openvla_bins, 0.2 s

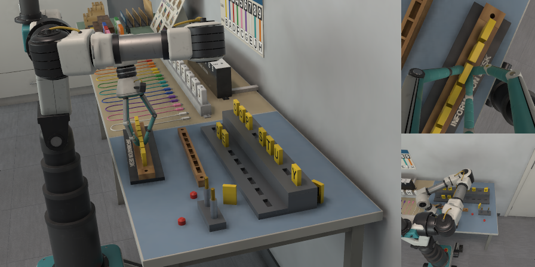R -188 26 1762, 16 97 18, -98 18 -8, 7, tips 0 -15 199, 8 4 197, -4 5 198. Base. Camera 813, -6 -91 -42

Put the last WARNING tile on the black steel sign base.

128 128 128 128 128 128 0 128 118 131 128 133 129 126 136 131 128 128 128
